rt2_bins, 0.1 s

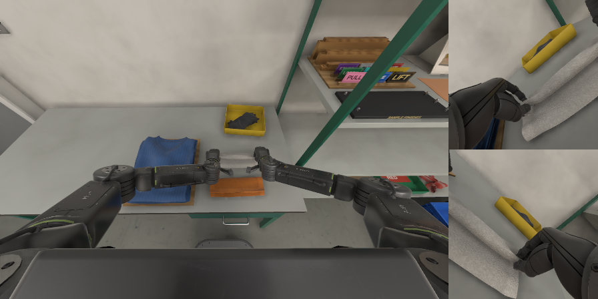R 540 -164 177, 31 1 -95, 95 0 31, 0, tips 13 28 105, 18 40 105, 3 41 106, -11 41 103, -24 43 93. L 529 38 176, 31 0 -95, -95 -1 -31, 0, tips 17 -42 102, 18 -56 105, 2 -40 106, -11 -45 102, -24 -46 92. Base. Head 0 54. Camera 126 -1 825, 58 0 -82, 0 -100 0

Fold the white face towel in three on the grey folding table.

0 128 128 128 128 128 128 161 128 120 129 128 133 128 128 134 128 128 130 128 129 131 127 128 128 128 128 128 128 148 128 136 128 128 125 128 128 123 128 128 125 128 128 125 128 128 128 128 128 128
